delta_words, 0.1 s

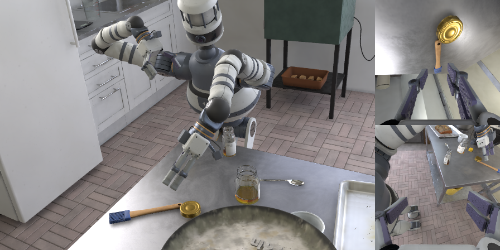R -132 589 1472, 49 68 -55, -68 -10 -73, 120. L -110 695 946, -63 69 -36, 17 -33 -93, 44. Camera 778, -5 49 87, 100 9 0

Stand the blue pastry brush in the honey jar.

R right 0 tipaway 0 L left 4 down 8 near 8 tipnear 1 cw 1 tipleft 1
